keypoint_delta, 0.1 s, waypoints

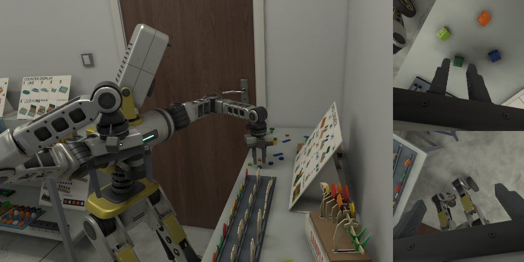R -203 353 654, 0 100 0, -90 0 -43, 110. L 212 615 1241, 0 100 0, 100 0 8, 27. Base. Camera 651, -3 34 94, 100 10 0

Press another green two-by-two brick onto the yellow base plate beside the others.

R500500500 L500516499500501502500501502 B500500500
